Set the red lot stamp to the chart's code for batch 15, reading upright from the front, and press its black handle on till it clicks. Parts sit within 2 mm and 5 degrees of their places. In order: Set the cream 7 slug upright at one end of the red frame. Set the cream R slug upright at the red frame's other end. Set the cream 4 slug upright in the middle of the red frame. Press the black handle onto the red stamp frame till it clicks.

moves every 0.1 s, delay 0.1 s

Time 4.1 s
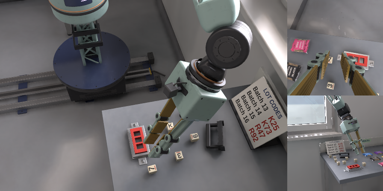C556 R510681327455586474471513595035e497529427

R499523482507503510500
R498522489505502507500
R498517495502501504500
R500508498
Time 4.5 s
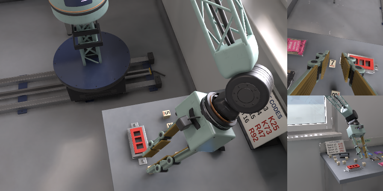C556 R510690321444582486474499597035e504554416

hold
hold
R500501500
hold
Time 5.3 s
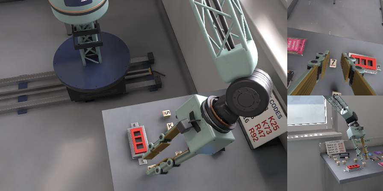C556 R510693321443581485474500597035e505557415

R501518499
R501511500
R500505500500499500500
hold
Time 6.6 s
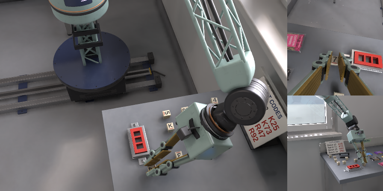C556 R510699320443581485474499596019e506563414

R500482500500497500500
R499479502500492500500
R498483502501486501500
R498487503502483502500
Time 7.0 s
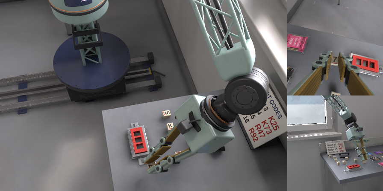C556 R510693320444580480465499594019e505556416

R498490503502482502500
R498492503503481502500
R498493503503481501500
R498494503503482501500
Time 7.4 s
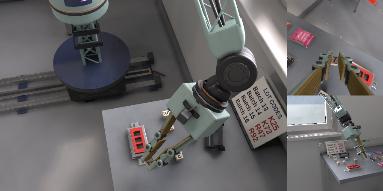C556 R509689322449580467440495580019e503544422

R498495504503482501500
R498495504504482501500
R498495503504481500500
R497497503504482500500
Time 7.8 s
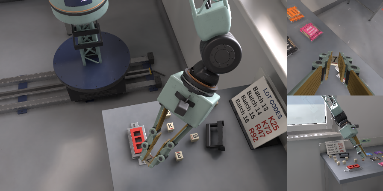C556 R508686323458580457420491560019e500533426

R497497503504482500500
R497497503504482500500
R498497504504481499500
R498497504504481499500
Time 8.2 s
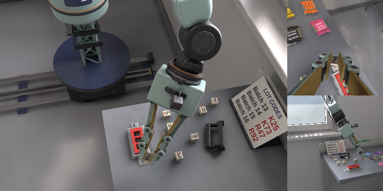C556 R507685324471582451407487534019e494525428

R498497503504481499500
R497498503504481499500
R497499504504481498500
R497499504504482498500
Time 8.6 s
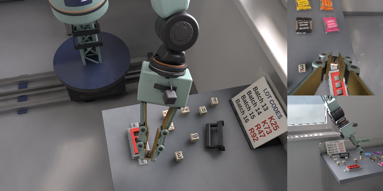C556 R506684326486585449401487506019e486517429

R497499504504481498500
R497498504503481498500
R497499505503481497500
R497500504503481497500
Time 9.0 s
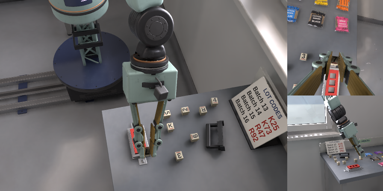C556 R505683328502587451403489477019e477512429

R497500504503481497500
R497499504503481497500
R497500504502481497500
R497501503502481496500
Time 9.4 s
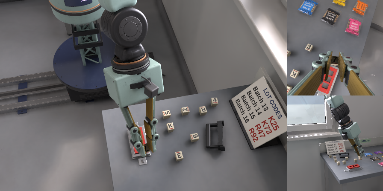C556 R504683330517588457413493450019e467510427

R496501505502481496500
R497500503501481496500
R497501504501481496500
R497501503501481496500
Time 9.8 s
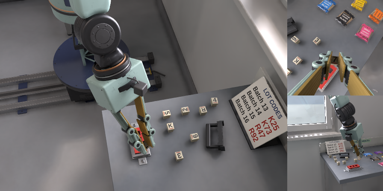C556 R503683332533588465431497428019e458510424

R497501503501481496500
R497501503500481496500
R498501503500481496500
R497501503500481496500
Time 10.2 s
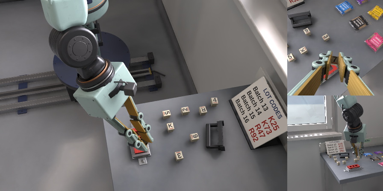C556 R502684333545586477454500411019e450513419

R497502503500481497500
R497502503500481496500
R498503503500481496500
R498504503499481496500
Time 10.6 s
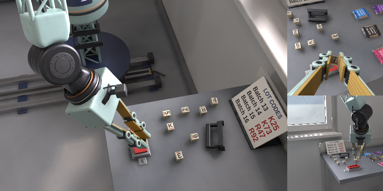C556 R501684335553584491482502402019e444518414

R498503503499481497500
R498504504499482497500
R498506503500483497500
R498509503500487498500
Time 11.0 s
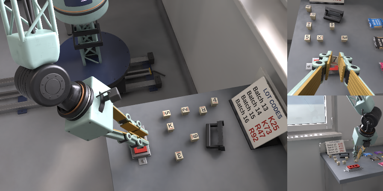C556 R500686337557582506510500401019e441526408

R498511501500491499500
R499512501
R500513500
R501509500
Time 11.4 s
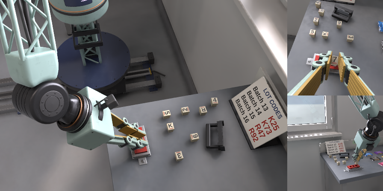C556 R499691337557581513521501402019e440533404

R500503500499500500500
hold
hold
hold
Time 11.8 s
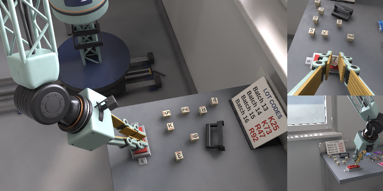C556 R499692337557581512521499402019e440534403

R501501500
R501502501
R500504501
R500504500
R500505500
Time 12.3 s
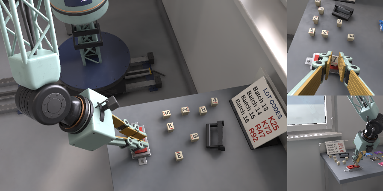C556 R499693337557581512521500402019e441534403

R500506500
R500506500
R500506500
R500505500
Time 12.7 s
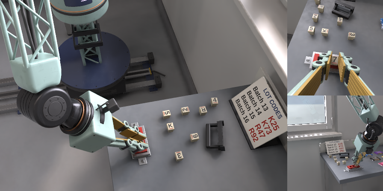C556 R499695337557581512521500402019e441536402

R500504500
hold
hold
R500501500500500500510
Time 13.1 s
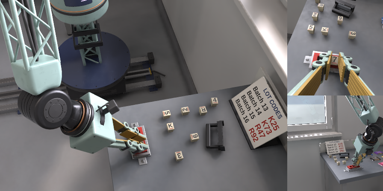C556 R499697338557581512521500402019e441537401

R500501500500500500509
hold
hold
hold
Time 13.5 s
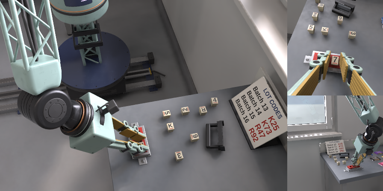C556 R499697337558581512521499402028e441537401

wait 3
R501493500
R503485501501502501500
R508482505501507504500
R513486509502512506500
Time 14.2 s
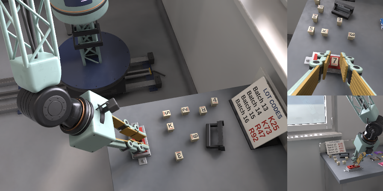C556 R500694338557581512520500402028e441535403

R517490511503516507500
R518493511503517508500
R519494511503517508500
R519495512502517507500
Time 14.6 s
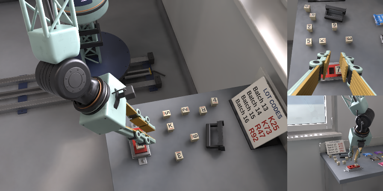C556 R506689342551586503498504400028e448523411

R519496512501517507500
R519497512501517506507
R520497513501517506500
R520498513500517505500
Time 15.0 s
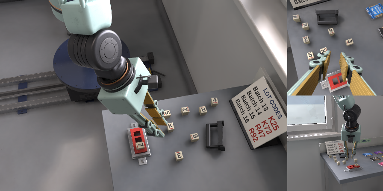C556 R514687347542590493471506404028e459515419

R521498513499518504500
R520499513499518504500
R520499513498518503500
R521499513497518502500
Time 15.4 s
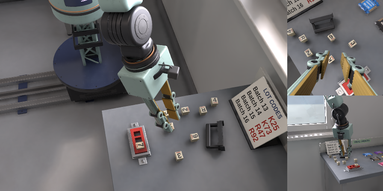C556 R523687353533593482446503416035e470510428

R520501513497518502500
R521501513497518501500
R521501514496517500500
R520502514495517500500
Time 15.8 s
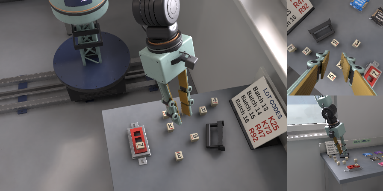C556 R532686358525592470425498434035e482507436

R520502514494517499500
R521502514493517498500
R522503514493517496500
R523504514493516496500
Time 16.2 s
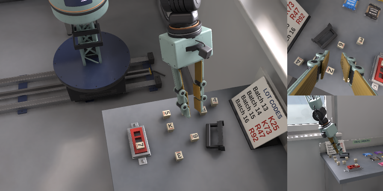C556 R541687364517589457411495455035e494507444

R520506513493515496500
R518507512493513496500
R514508509495510497500
R509508506497506498500
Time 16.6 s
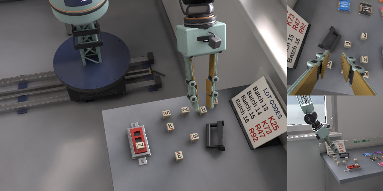C556 R550689370512583445403498477035e508511451

R504506503499503499500
hold
hold
hold
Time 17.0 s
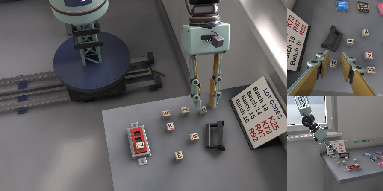C556 R552692372509581442401500484035e512514452

R500507500
R500515501
R501518501
R500515502499500500500
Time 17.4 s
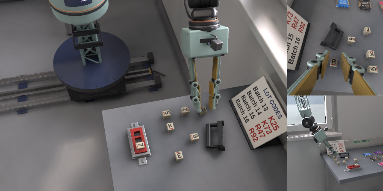C556 R552696372510581443401500483035e513516451

R500508501
R500503500
hold
R500500500500500500481
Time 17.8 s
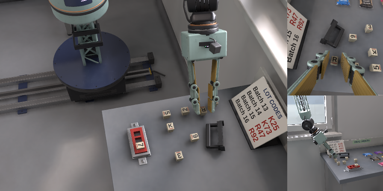C556 R552699372510581442401500483035e516520450

hold
hold
hold
hold
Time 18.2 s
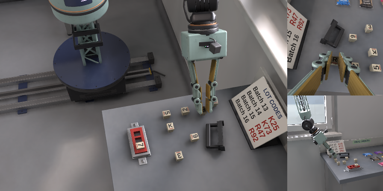C556 R552699372509581442401500483019e516520450

R500500500500500500494
hold
hold
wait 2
R500492500
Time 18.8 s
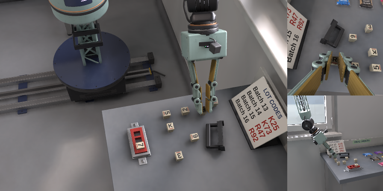C556 R552699372509581442401500483019e516520450

R498483499499498500500
R491477497498493500500
R484478493496488501500
R480481490496485500500
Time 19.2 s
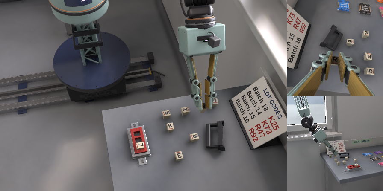C556 R550692371513579440403498477019e512515451

R479486490496484500500
R479491490497484499500
R480493491497485498500
R479495491498485498500
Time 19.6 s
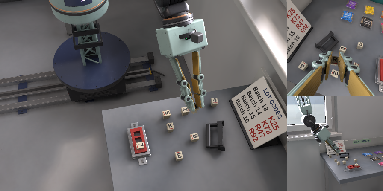C556 R541686367527576440411496455019e499509446

R479496491499485497500
R479496490500485496500
R479496491500485495500
R479497491500484495500
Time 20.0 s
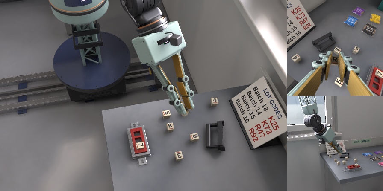C556 R532684363542573447423499437019e483508437

R479498490501484494500
R478499490501484494500
R478499491501483495500
R479499491500483496500
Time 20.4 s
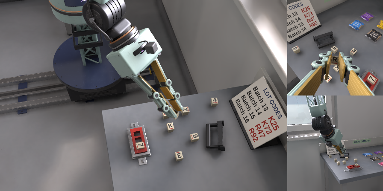C556 R523683359558570458439503421019e465510426

R478500490501482497500
R479500490500482497500
R479501490500481499500
R481502491499481500500
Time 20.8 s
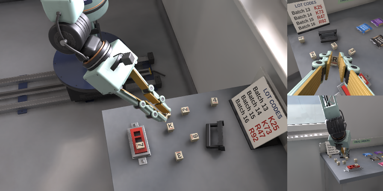C556 R514683355569568476462506408019e449514418

R481502492499482502500
R482502493498482504500
R483503493497482505500
R484504493498483507500
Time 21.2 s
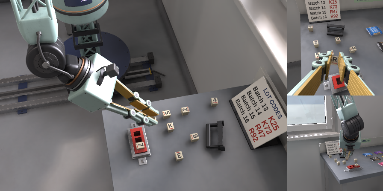C556 R506683352571570494489503401019e439519412

R485505494498484508500
R486505495498485508500
R487506495498487508500
R491509496498490507500
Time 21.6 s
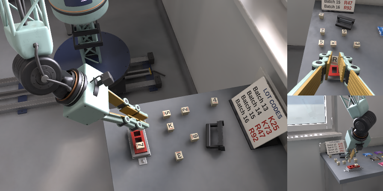C556 R499685349563577508513500401019e437523409

R495512497499493505500
R498514499
R500513500
R501507500
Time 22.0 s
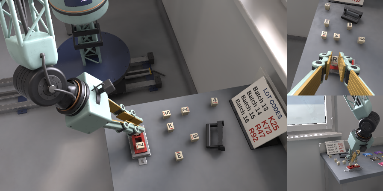C556 R497691348558581513522501402019e439527407

hold
hold
hold
hold
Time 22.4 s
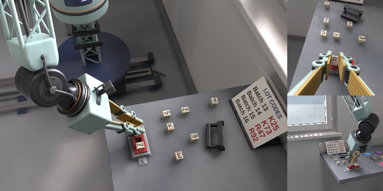C556 R497692348558581513521500402019e439528406

hold
R500501499
R500503499
R500505500
R500505500499500500500
R500505500
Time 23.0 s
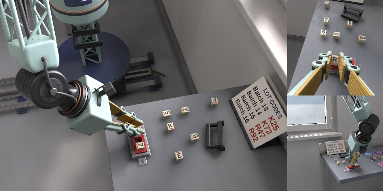C556 R497693348558581513521500402019e439529406

R501506500
R500507500
R500506500
R500506500
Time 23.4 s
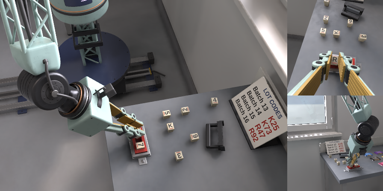C556 R497695348557581512521500402019e439530405

hold
hold
R500501500500500501510
R500501500500500501509
